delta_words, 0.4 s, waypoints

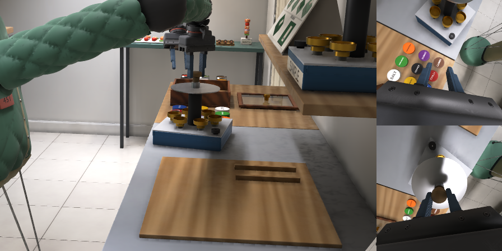R 35 326 1771, 0 100 0, -84 0 -54, 34. L -19 349 2046, 9 88 -47, -98 -1 -19, 37. Base. Camera 547, 1 27 96, 100 -3 0

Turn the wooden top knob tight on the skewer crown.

R down 1 near 2 tipnear 1 cw 50 close 11
